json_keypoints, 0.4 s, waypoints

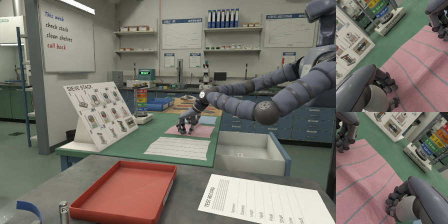R 664 -87 836, 1 0 -100, 98 17 1, 2, tips 14 40 125, 21 54 126, 4 58 125, -13 55 122, -28 57 110. L 671 107 836, 1 -1 -100, -97 24 -1, 14, tips 14 -32 123, 23 -60 126, 4 -61 125, -12 -62 122, -29 -63 110. Base. Camera 465 1261 1150, 25 -95 -18, -97 -26 1
{"right": {"points": [663.2, -87.4, 955.5, 653.2, -89.2, 835.5, 674.6, -85.4, 835.6], "thumb": [14.4, 39.6, 124.5], "index": [21.2, 54.3, 126.0], "middle": [3.7, 58.4, 124.7], "ring": [-12.5, 55.4, 121.8], "little": [-28.2, 57.4, 109.6]}, "left": {"points": [669.9, 108.1, 955.7, 654.4, 111.4, 835.5, 687.5, 103.1, 835.9], "thumb": [14.1, -31.5, 123.4], "index": [22.6, -59.9, 126.0], "middle": [4.4, -61.5, 124.6], "ring": [-12.3, -62.4, 122.0], "little": [-28.5, -62.5, 109.8]}, "base": [0.0, 0.0, 0.000]}

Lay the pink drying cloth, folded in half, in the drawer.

{"right": {"points": [663.6, -88.3, 960.4, 607.2, -98.2, 840.3, 720.4, -78.3, 840.5], "thumb": [17.6, -12.5, 119.9], "index": [19.9, 106.6, 121.7], "middle": [4.4, 94.4, 125.9], "ring": [-12.6, 96.7, 122.0], "little": [-28.7, 96.3, 106.4]}, "left": {"points": [670.3, 107.6, 963.0, 620.7, 119.3, 842.5, 721.9, 94.2, 843.5], "thumb": [15.0, 3.2, 124.2], "index": [20.7, -97.7, 124.9], "middle": [4.2, -96.2, 125.1], "ring": [-12.2, -97.2, 122.1], "little": [-27.6, -97.4, 106.3]}}
